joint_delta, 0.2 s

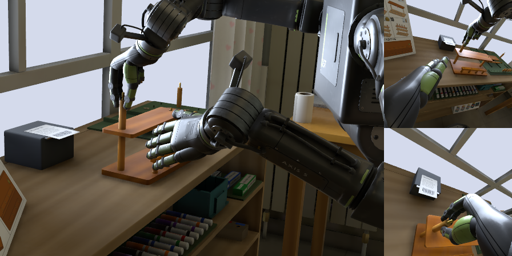R joints 95 12 -97 92 62 -108 124, 519 -61 169, 4 -5 -100, 66 -75 6, 7, tips 14 36 124, 24 58 126, 6 58 126, -10 43 56, -22 42 51. L joints -5 52 11 122 103 -72 21, 336 203 157, -35 -75 -57, -92 37 7, 30, tips 56 -104 74, 27 -144 97, 4 -154 102, -18 -145 97, -40 -123 85. Torso joints 383. Base. Camera 371 1247 469, 0 -97 -26, -100 -1 6

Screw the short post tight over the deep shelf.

R529524463542500567456504t500497500i500503500m500503500r500499500l500500500 L499499499501498502500499t500500501i500500500r500500500l500500499 T502 B500500500
